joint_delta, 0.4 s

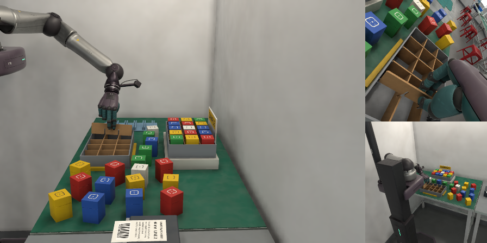R joints -66 94 -58 86 43 57 95, 478 87 89, -8 -7 -99, 0 -100 7, 0, tips 15 38 124, 24 52 125, 6 52 125, -10 43 56, -22 42 51. Torso joints 881. Base. Camera 667 -1239 520, 7 95 -29, 100 -6 3

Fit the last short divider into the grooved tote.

R492508501505509480516500t501508497i499495498m499495497r500499500l501500501 B500500500
